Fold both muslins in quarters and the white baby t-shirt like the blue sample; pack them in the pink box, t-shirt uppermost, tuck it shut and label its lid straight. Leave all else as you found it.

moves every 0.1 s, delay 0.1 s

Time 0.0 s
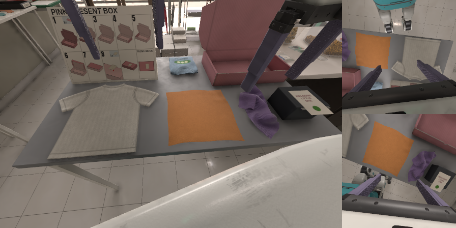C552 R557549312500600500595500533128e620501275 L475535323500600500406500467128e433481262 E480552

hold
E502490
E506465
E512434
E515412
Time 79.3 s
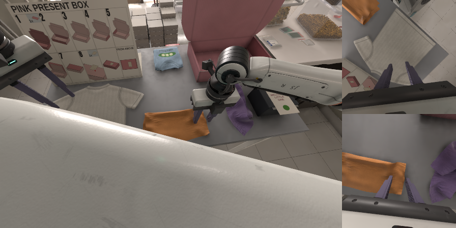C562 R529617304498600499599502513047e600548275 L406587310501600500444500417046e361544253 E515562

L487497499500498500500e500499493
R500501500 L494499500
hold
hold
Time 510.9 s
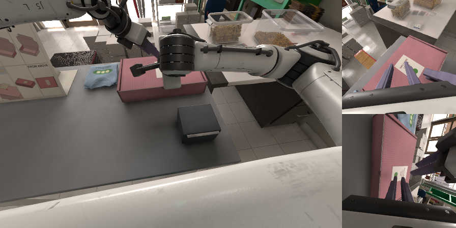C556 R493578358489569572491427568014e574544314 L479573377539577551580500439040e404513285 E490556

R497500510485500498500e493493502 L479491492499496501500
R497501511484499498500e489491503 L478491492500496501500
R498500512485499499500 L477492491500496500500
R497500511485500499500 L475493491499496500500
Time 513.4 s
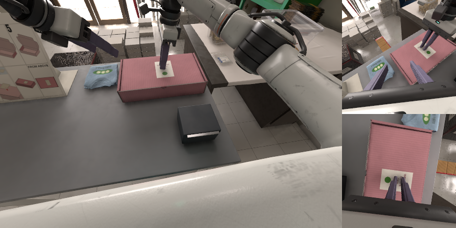C556 R489589374482598500486497599014e546537316 L442561357522577560594500466080e380504259 E490556

R500508500
R500507500
hold
hold
hold
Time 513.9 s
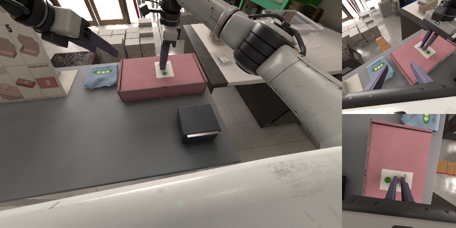C556 R489589375482598501486497599014e546537316 L442561357522577560594500466080e380504259 E490556

R500506501
hold
R500506500500500500506
hold
hold
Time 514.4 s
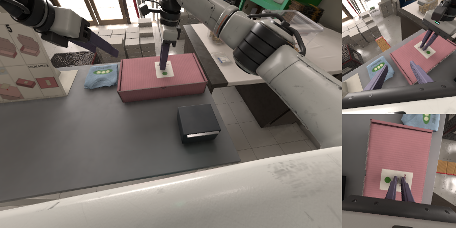C556 R489589375482598501486497599014e546537316 L442561357522577560594500466080e380504259 E490556

hold
R500507500499500500500
R500507499
R500506499499500500507
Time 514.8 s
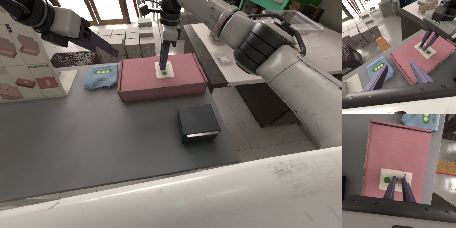C556 R489589375482598501486497599020e545537316 L442561357522577560594500466080e380504259 E490556

hold
R500506499500500500506
R500506498
R500507498499500500507
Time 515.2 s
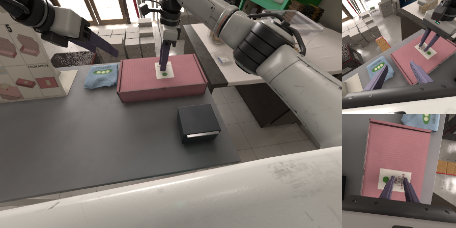C556 R489589375482598501486497599032e546537316 L442561357522577560594500466080e380504259 E490556

hold
R501507498500500499507
hold
R501507498499500500507
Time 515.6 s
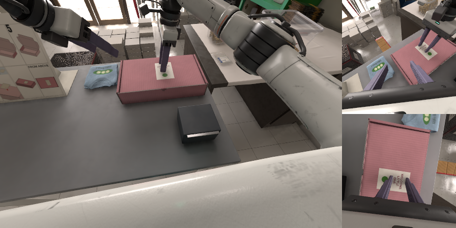C556 R489589374482598501486496599045e546537316 L442561357522577560594500466080e380504259 E490556

hold
R500507498499500500507
R501507497
R500507498500500500507
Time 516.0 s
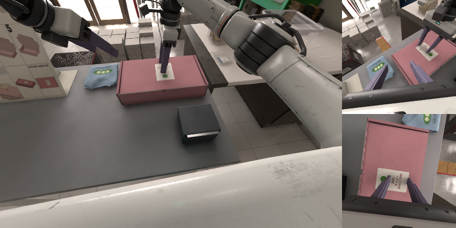C556 R489589374482598500486497599058e547537316 L442561357522577560594500466080e380504259 E490556

R500507498
R500508498500500500507
hold
R501508498500501499507
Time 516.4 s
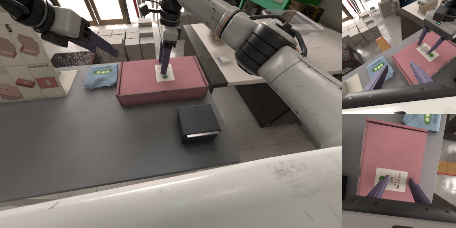C556 R489589373482598500486497599071e547538316 L442561357522577560594500466080e380504259 E490556

hold
R501507498500500500507
hold
R500507499500500500507
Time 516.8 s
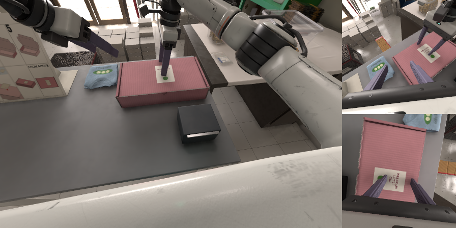C556 R489589373482598500486497599084e548538316 L442561357522577560594500466080e380504259 E490556

R500507498
hold
hold
hold
R500506499
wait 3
R500507499
hold
hold
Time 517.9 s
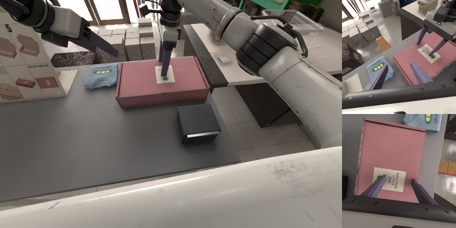C556 R489589373482598500486497599090e548538316 L442561357522577560594500466080e380504259 E490556

L504502501
L509504502e506495505
L516509503
L521512504
L523516504
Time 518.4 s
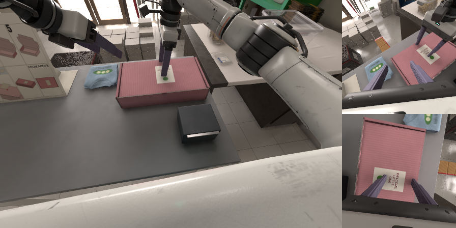C556 R489589373482598500486497599090e548538316 L447564358522577560594500466080e383503263 E490556

L523518504
L520521503
L517522503
L513523502
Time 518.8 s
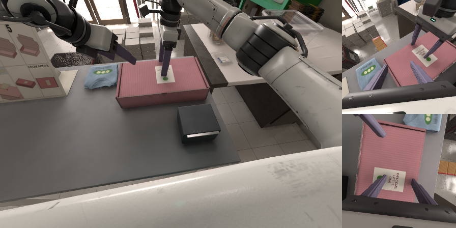C556 R489589373482598500486498599090e548538316 L456572359521577560594500466080e389504270 E490556

L510524502e508505510
L507525501
L505524501500499500500
L503519501
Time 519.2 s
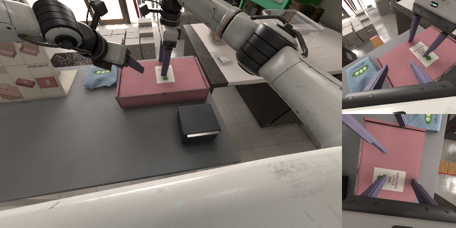C556 R489588373482598500486498599090e548538316 L460582360521577560594500466080e392507274 E490556

L501512501
L500505500
hold
hold
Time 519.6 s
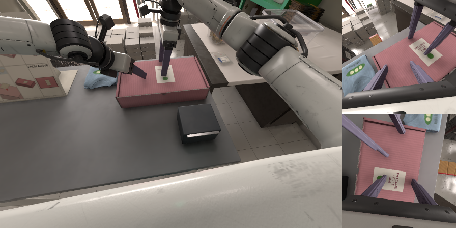C556 R489588373482598500486498599090e548538316 L461587360521577560594500467080e392509275 E490556

hold
L500502501
L500505501
L500507500
L499507500
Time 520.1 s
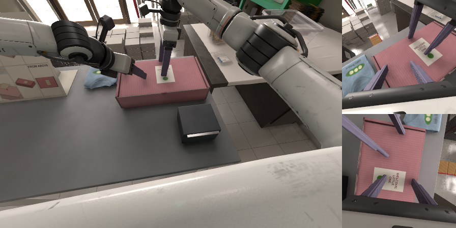C556 R489588373482598500486498599090e548538316 L461587360521577560594500467080e392509276 E490556

L499509500
R500507499 L499510500
hold
hold
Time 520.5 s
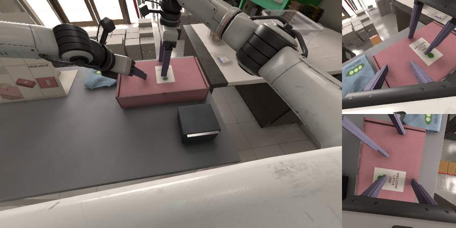C556 R489588373482598500486497599090e548538316 L461588360521576561594501467080e392510276 E490556

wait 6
R500506500
R500505499501500500500
R500504498502499500500
R501504498503500500500
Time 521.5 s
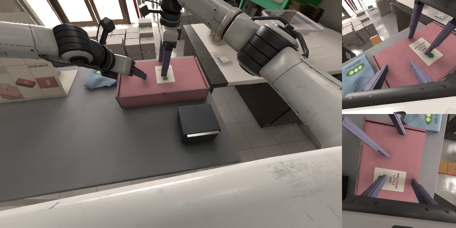C556 R489588372482598502486496599090e549539317 L461587360521576561594501467080e392510276 E490556

R501505497
R501505495
R501506493
R501506492
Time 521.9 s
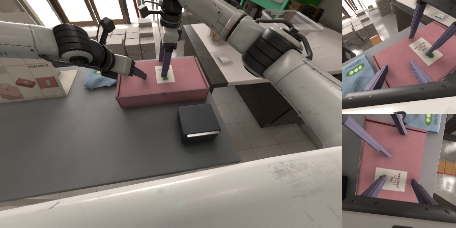C556 R489588371482598504486493599090e553540317 L461587360521576561594501467080e392510276 E490556

R501506491
R501506491
R501506491
R501506490
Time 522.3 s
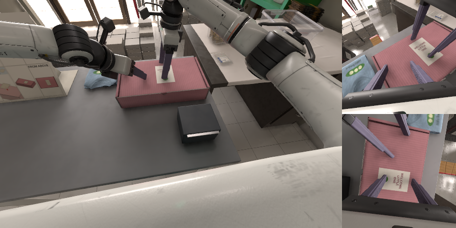C556 R490588368482598504486493599090e556542317 L461587360521576561594501467080e392510276 E490556

R501506491
R501506492
R500505493
R500505493
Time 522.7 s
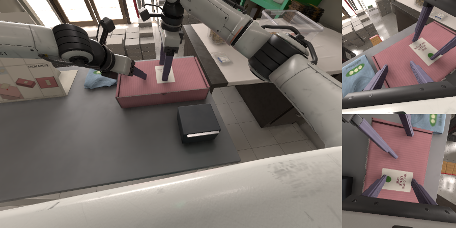C556 R490588365482598504486493599090e558543317 L461587360521576561594501467080e392510276 E490556

R500505495
hold
hold
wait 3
R500499499
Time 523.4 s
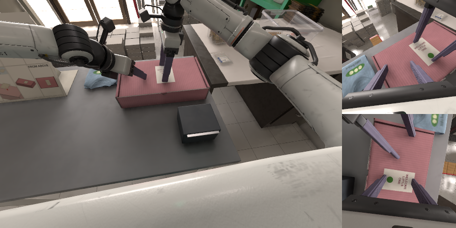C556 R490588364482598504486494599090e558543317 L461587360521576561594501467080e392510276 E490556

R501496496498499499500
R501496492497499500500
R501499488497500500500
R503501485496500499500
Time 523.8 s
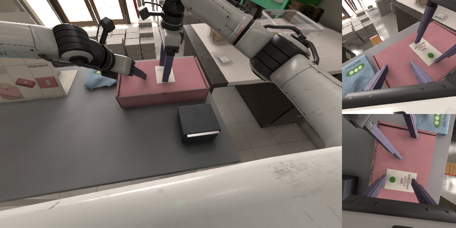C556 R491587360482598500485497599091e559543317 L461587360521576561594501467080e392510276 E490556

R503501483496500499500
R503501483496500499500
R502502484496500500500
R501503489
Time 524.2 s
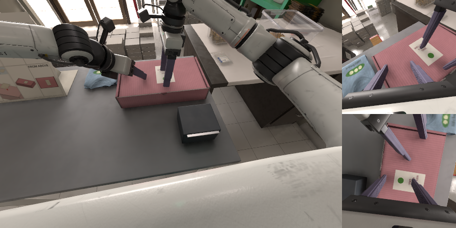C556 R492587352483598495485503599091e562545316 L461587360521576561594501467080e392510276 E490556

R501504494
R501503497
hold
hold
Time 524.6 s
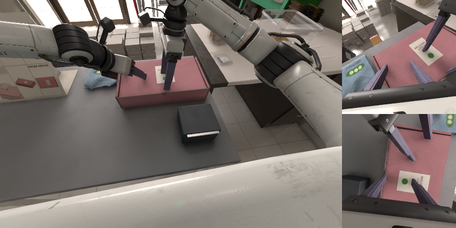C556 R492588350483598494485503599091e563546316 L461587360521576561594501467080e392510276 E490556

hold
R499501501
hold
R499502502
R499502502
hold
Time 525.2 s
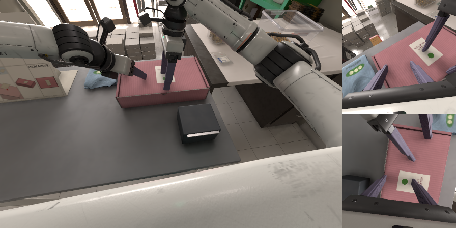C556 R492588351483598494485503599091e563546316 L461587360521576561594501467080e392510276 E490556

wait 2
R500502502500500499500
R500504503
R500505502
R500506502
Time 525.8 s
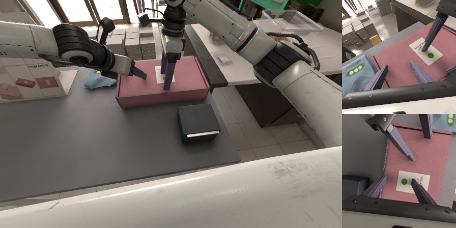C556 R492588351484599494485503599090e562546316 L461588361521576561594501467080e392510276 E490556

hold
hold
R500505504 L500511500
R499505506
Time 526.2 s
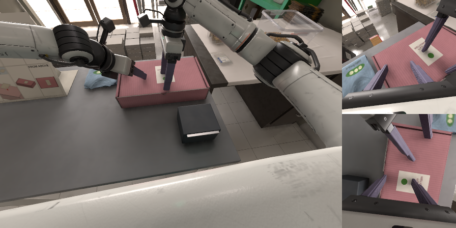C556 R492588351484599495485503599090e562546316 L461588361521576562594501467080e392510276 E490556

R499505509
R499505510
R499505511
R499505512
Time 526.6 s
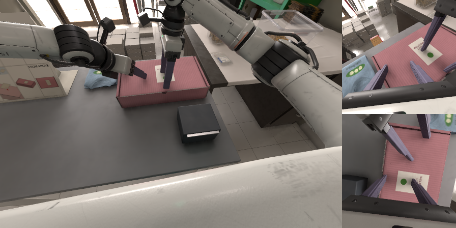C556 R492588354484599495485503599090e560545317 L461587361521576562594501467080e392510276 E490556

R499505511 L500511497
R499505511
R499505512 L500512497
R499505512
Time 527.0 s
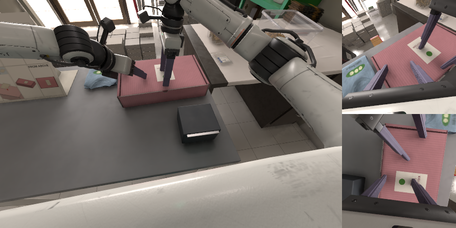C556 R491588357484599494485503599090e557544317 L461587361521575562594501467080e392510276 E490556

R499505511
R499505511
R499505511
R499505511
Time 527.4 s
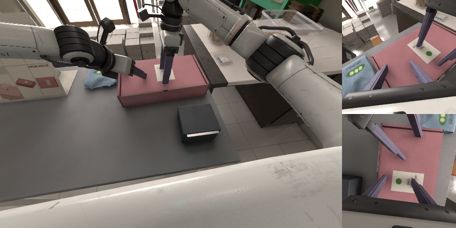C556 R491588361484599494485503599090e555543317 L461587361521575562594501467080e392510276 E490556

R500505510
R500504508
R500505506
hold
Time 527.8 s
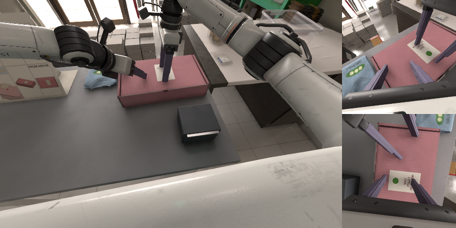C556 R490588363484599494485503599090e553542317 L461587361521575562594501467080e392510276 E490556

hold
R500504503
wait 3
R500500502
R500499503
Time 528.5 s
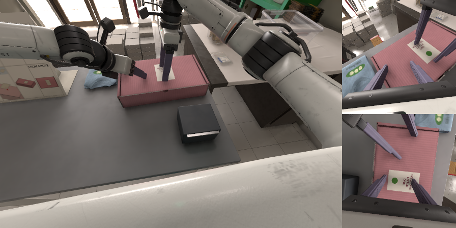C556 R490588363484599495485503599090e553541317 L461587361521575562594501467080e392510276 E490556

R499500507
R498500510
R499502508
R500504504
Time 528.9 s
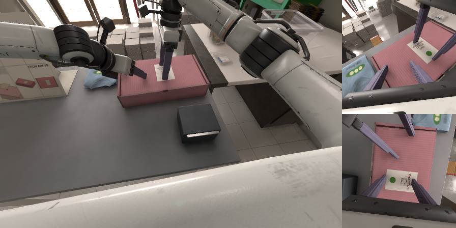C556 R490588366484599494485504599091e550539316 L461587361521576562594501467080e392510276 E490556

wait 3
R500504502
hold
R500505501
hold
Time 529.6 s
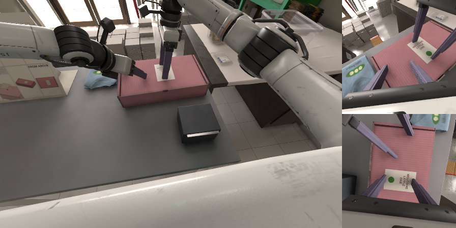C556 R490588367484599495485503599090e550540317 L461588361521575562594501467080e392510276 E490556

hold
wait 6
R500500501 L499507495
R500495501499500500538 L499501494497501500540
R501488500 L498493494498500500540
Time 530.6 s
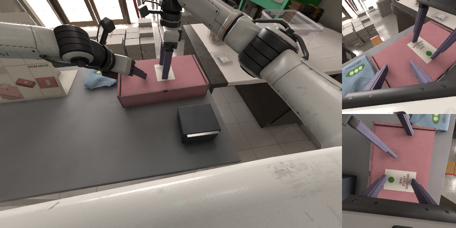C556 R490588367484599495486503599091e549539316 L461587360521576561594501467080e391510275 E490556

R502480497 L498484496499500499540
R508475494 L495476492499500499540
R513473491 L489473487500500500533
R519473487e524491501 L485473481e485487476
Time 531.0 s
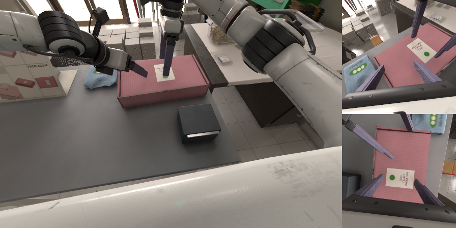C556 R493578365484599494485503599128e553535316 L459579357522577560594500467120e387506269 E490556

R523475484e531488500 L482476477e483489473
R525479483e534486499 L482479477e482494473
R525481483e533484497 L483482478e483497474
R525483483e533483495 L485484477499500500500e485499475
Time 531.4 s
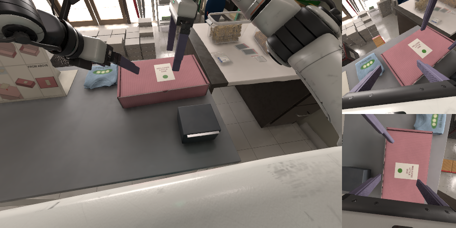C556 R503568358484599495486503599128e568530316 L451569347521576561594500467127e379503257 E490556

R525485482e532482492 L486485477e486500475
R525486481e531482491 L487486476
R525487480e532482488 L487487475
R527488479e533486486 L488488475
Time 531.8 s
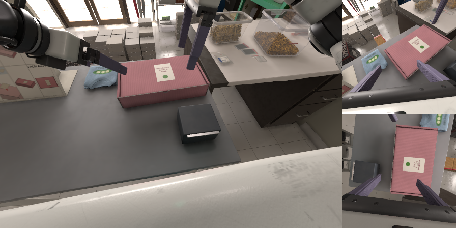C556 R514561350484599495486503599128e583522311 L445562337521577561594500467127e373504245 E490556

R527490479e529491487 L489490475
R524493482 L491493478
R519496485 L492496483
R513498490 L495498488
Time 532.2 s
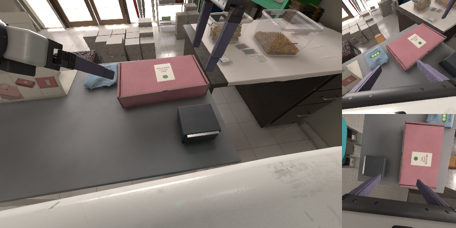C556 R525557341484599495486503599128e594520306 L440558327521577561594500467127e368507236 E490556

R507499494 L497499493
R503500498
L500500500
L500500500
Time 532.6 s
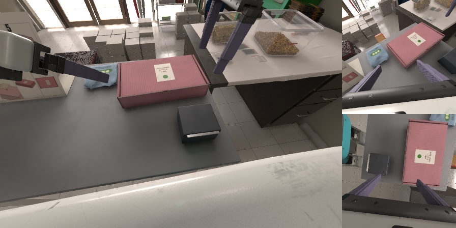C556 R527557339484598494485503599128e596520305 L439558324521577560594500467127e368508234 E490556

hold
hold
R500500500
R501500499
R501499499
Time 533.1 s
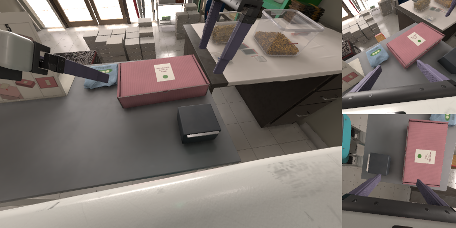C556 R528557339484599494485504599128e596520305 L439558324521577560594500467127e368508234 E490556

hold
hold
R500500500
hold
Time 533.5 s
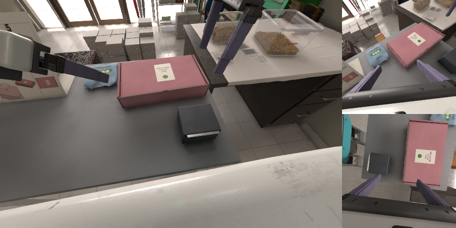C556 R528556338484599494485504599128e596520305 L439558324521577560594500467127e368508234 E490556

hold
hold
hold
hold
